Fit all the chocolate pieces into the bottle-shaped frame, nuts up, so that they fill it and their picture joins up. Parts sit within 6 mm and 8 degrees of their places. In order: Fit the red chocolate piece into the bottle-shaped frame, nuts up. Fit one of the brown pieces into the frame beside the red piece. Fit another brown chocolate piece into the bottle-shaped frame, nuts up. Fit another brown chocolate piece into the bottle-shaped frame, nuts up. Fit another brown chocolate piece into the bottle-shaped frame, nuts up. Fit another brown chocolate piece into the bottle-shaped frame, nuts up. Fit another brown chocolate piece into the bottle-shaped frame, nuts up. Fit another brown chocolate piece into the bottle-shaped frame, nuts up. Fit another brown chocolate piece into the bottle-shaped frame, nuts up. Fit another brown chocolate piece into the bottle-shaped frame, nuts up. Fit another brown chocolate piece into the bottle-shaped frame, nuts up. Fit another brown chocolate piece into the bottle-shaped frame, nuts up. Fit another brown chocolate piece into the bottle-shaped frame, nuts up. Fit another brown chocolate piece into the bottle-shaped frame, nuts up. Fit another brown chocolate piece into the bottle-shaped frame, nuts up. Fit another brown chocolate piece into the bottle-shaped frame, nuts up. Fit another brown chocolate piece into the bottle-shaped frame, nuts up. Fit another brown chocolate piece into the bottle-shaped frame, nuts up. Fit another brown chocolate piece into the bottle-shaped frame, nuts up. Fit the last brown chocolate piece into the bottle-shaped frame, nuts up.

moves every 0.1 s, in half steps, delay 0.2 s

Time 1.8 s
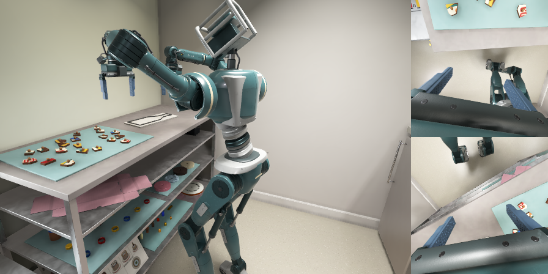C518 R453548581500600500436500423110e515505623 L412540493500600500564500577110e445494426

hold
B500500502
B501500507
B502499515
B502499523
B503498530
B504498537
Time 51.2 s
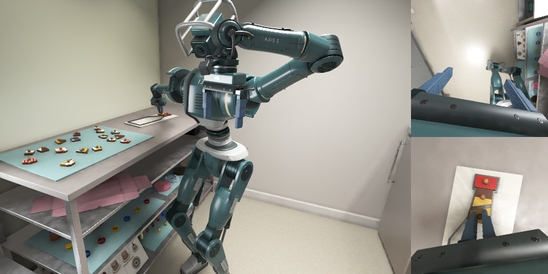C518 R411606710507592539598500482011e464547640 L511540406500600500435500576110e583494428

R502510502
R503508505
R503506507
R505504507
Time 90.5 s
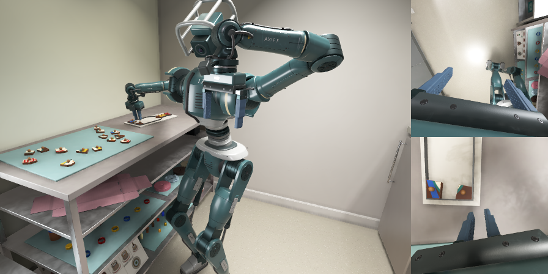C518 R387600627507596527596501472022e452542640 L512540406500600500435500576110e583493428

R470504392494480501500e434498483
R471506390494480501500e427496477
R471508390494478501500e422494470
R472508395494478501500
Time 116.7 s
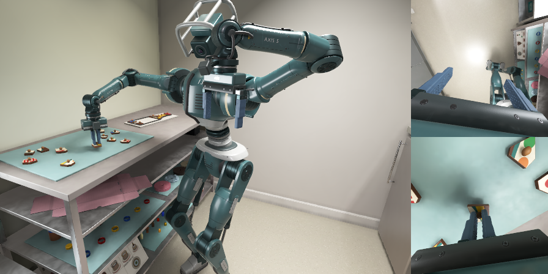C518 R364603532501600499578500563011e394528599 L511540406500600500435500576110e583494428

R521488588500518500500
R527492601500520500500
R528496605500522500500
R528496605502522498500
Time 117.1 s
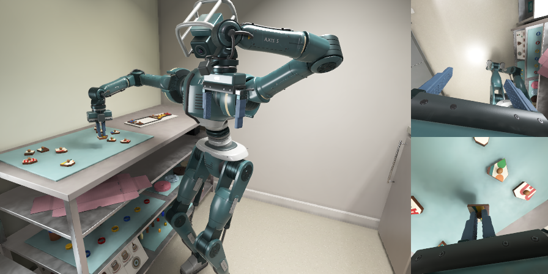C518 R368598546500600499584501555011e405533615 L511540406500600500435500576110e583494428

R528494605502520498500e583548565
R528496605500520500500
R528498605500522500500
R528498607502522498500
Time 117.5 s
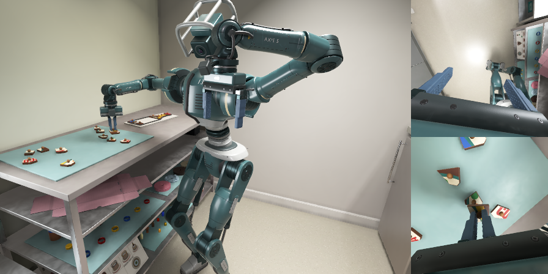C518 R374597569500600499591501541011e424543630 L511540406500600500435500576110e583494428

R528498605502520498500e588532532
R528498605502520500500e587532523
R528498605500520500500
R528500607500522498500e578492519
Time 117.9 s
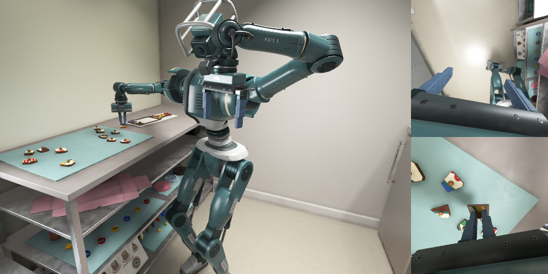C518 R381597591500600499596500526011e444550637 L511540406500600500435500576110e583494428

R526500607500522498500
R524500605502520500500
R524500607502520500500e558478507
R521502608502522500500e548474505
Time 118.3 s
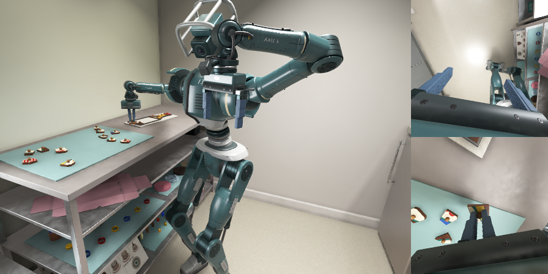C518 R387597614500600498599500511011e459549640 L511540406500600500435500576110e583494428

R515502607500522500500e534486503
R514504607500520500500e524498501
R513504609502520500500
R511504608502520500500
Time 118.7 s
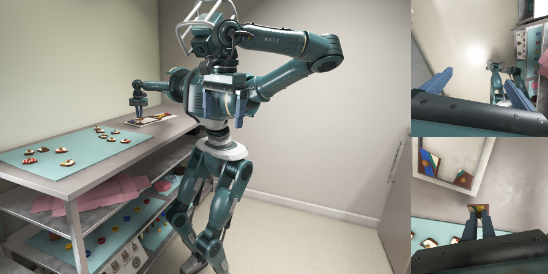C518 R391597637500600498600500495011e467546640 L512540406500600500435500576110e583494428

R514504607500520500500
R518506605500520500500e494496501
R531506602502520500500e500502500
R543506594502520500500e506504499
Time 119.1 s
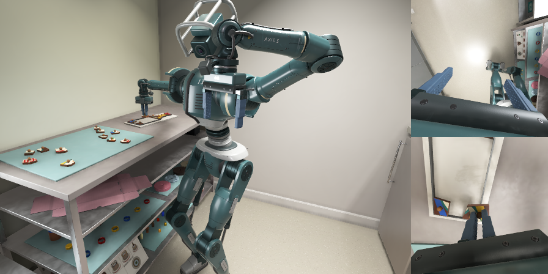C518 R395598660500600498598500480011e467544641 L511540406500600500435500576110e583494428

R547504583502518500500
R542506567502516498500
R528510546502512498500
R513516527500506500500
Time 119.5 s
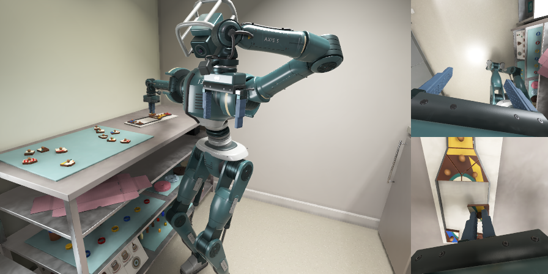C518 R404599679499600499594500467011e468544640 L512540406500600500435500576110e583494428

R504526511
R502534502
R500526500502500500500
R500512500
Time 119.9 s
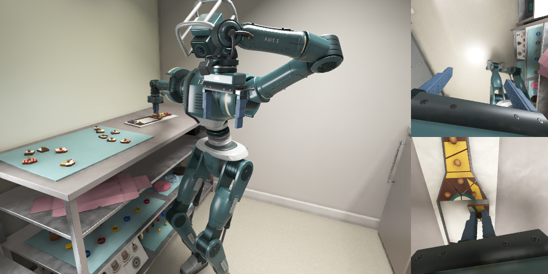C518 R407604684500600499593500463011e468546640 L511540406500600500435500576110e583494428

R500502500
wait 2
R500502500
R498504500
R498508500498500500500
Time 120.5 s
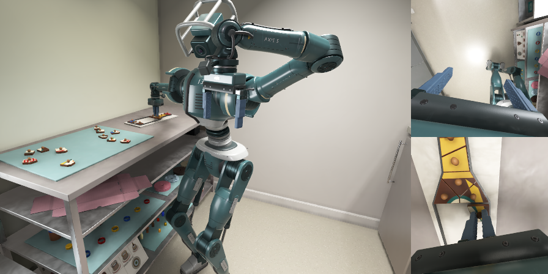C518 R407606684499600500593500463011e468547640 L511540406500600500435500576110e583494428

R498510498
R500510498
R500510500
R502510500
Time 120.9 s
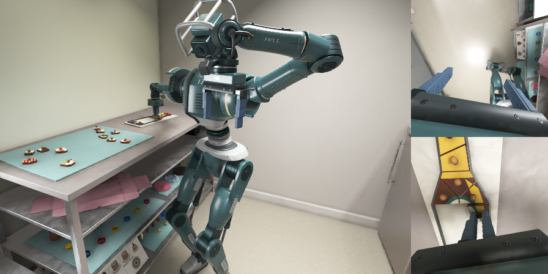C518 R406608684500600499593500463011e467547640 L511540406500600500435500576110e583494428

R502508500
R502506500
R502506500
hold
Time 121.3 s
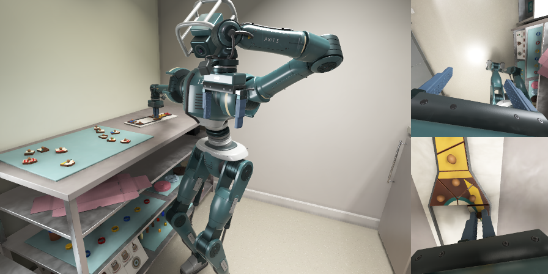C518 R407610684499600499593500463011e467548640 L511540406500600500435500576110e583494428

hold
R500500500500500500511
hold
hold
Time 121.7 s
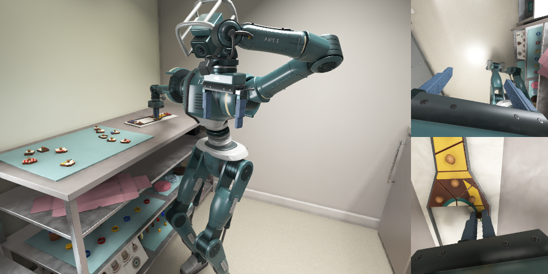C518 R407610684499600499593500463011e467548640 L511540406500600500435500576110e583494428

hold
hold
R500492500
R498480500e502496500
R495470495500498500500e502496500
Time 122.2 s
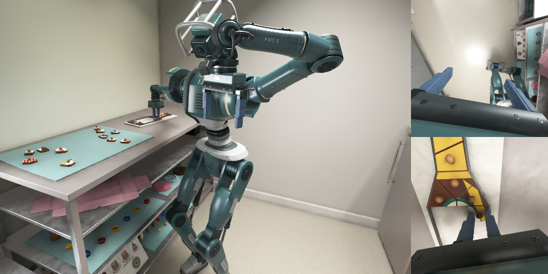C518 R407610684499600499593500463022e467548640 L511540406500600500435500576110e583494428

R492468488500496500500
R479474473500488500500
R462482456500478500500
R447488440500470500500
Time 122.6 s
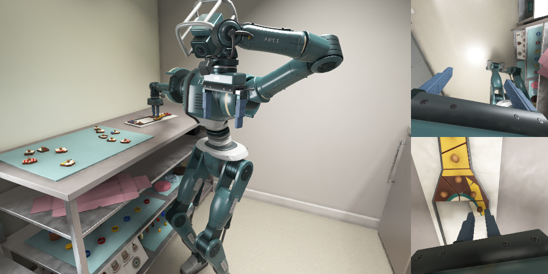C518 R406604682499600499594500465022e468546640 L511540406500600500435500576110e583494428

R437492428500466500500
R434492422500464500500e465502499
R432492421500462500500e460504498
R432494421500462500500e454500497
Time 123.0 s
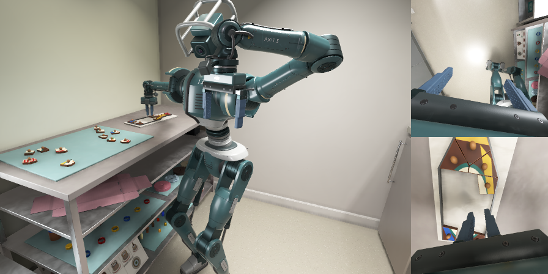C518 R394602669500600499599500487022e462545640 L511540406500600500435500576110e583493428

R434496422500462500500e450494496
R434496422498462500500e444494493
R432498421498462500500e445496489
R432500421500462502500e437496488
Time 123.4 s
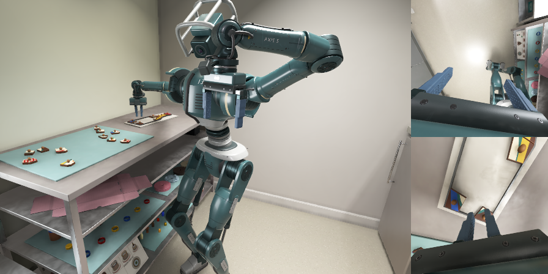C518 R379601653500600499599500515022e452545640 L511540406500600500435500576110e583494428

R432502421500464502500e438494484
R434502422500464500500e437492479
R432502421500462500500e432488474
R434506422500462500500
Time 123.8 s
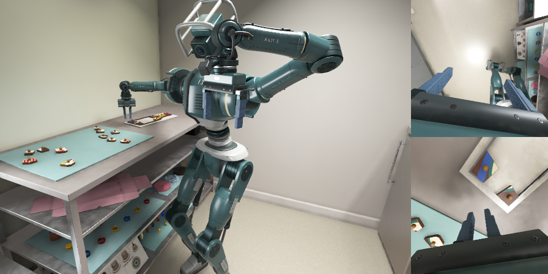C518 R364601636500600499591500542022e438543636 L511539406500600500435500576110e583493428

R434506422500462502500
R432506421500462502500
R434506422500464500500
R441508429500468500500
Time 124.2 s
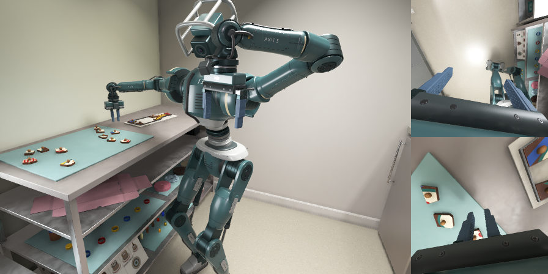C518 R350602619500600499575501566022e422539629 L511540406500600500435500576110e583493428

R449508439500472502500
R463510458500478502500
R478512475500486500500
R490508490
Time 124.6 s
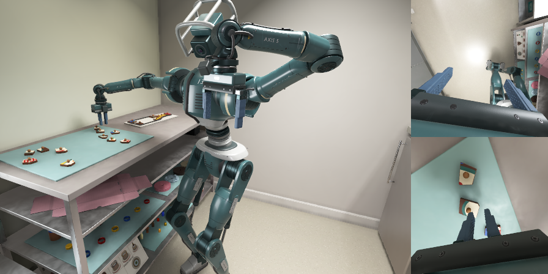C518 R338603605500600499558500581022e409535620 L511540406500600500435500576110e583493428

R495502495
hold
hold
R500512500
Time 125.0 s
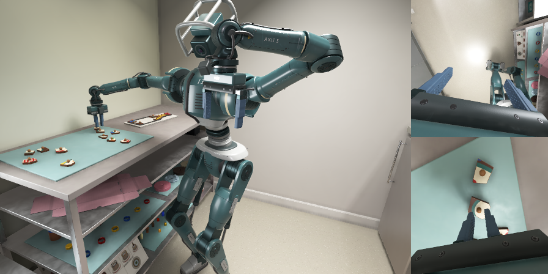C518 R335605603500600499555500584022e407534618 L511540406500600500435500576110e583493428

R500522500
R502528500
R500526500
R500518500
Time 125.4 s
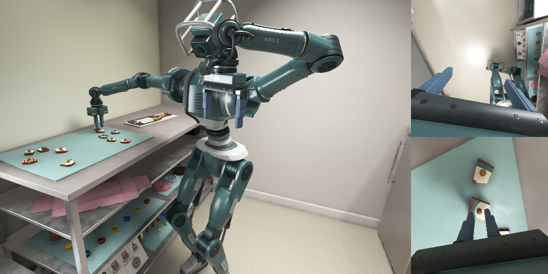C518 R336608603500600499555500583022e407535617 L511540406500600500435500576110e583493428

R500510500
hold
hold
R500500500498500500487
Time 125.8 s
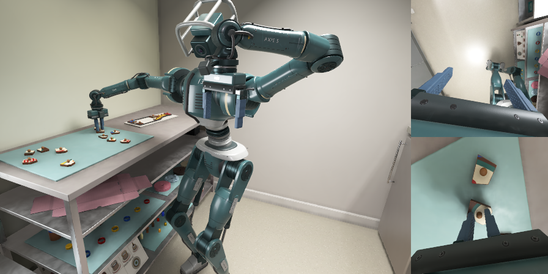C518 R336611603500600499555500583022e406535617 L511540406500600500435500576110e583493428

hold
hold
hold
hold
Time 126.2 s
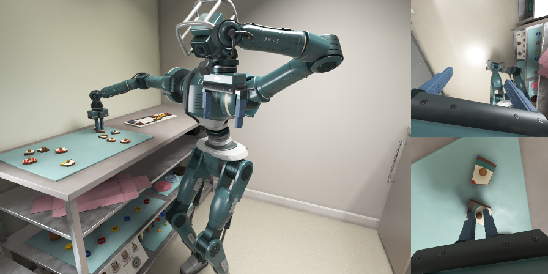C518 R336611603501600499555501583012e406535617 L511540406500600500435500576110e583493428

hold
R500482500
R500462502
R505448507500498500500
R511448514500496500500
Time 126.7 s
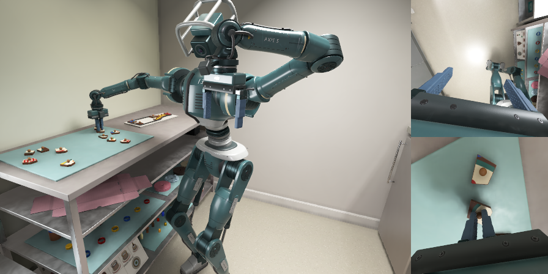C518 R336609603501600499555501583011e407535618 L511540406500600500435500576110e583493428

R526460534500492500500
R540474553500486500500e549520542
R555486572500480500500e564530549
R563492584500478500500e570534549
